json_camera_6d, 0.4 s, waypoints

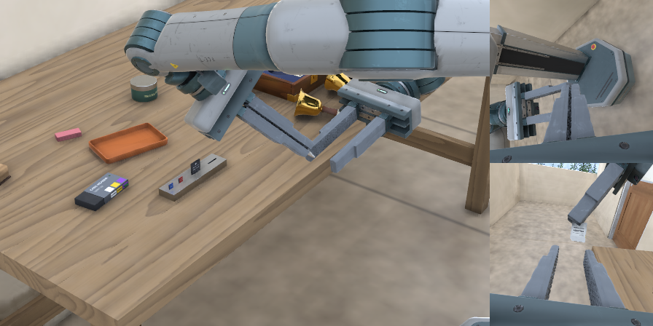R 121 -10 1238, -66 57 -49, -73 -35 59, 38. L 81 -26 1182, 76 51 40, -52 85 -9, 2. Camera 808, -1 -85 -52
{"right": {"position": [0.121, -0.010, 1.238], "rotation": [-0.163, -0.743, -0.649, -0.731, -0.352, 0.585], "gripper": 0.038}, "left": {"position": [0.081, -0.026, 1.182], "rotation": [0.383, 0.136, -0.914, -0.523, 0.847, -0.093], "gripper": 0.002}}

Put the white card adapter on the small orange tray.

{"right": {"position": [0.121, -0.010, 1.238], "rotation": [-0.163, -0.743, -0.649, -0.730, -0.351, 0.586], "gripper": 0.038}, "left": {"position": [0.103, -0.011, 1.207], "rotation": [0.398, 0.124, -0.909, -0.491, 0.865, -0.097], "gripper": 0.000}}
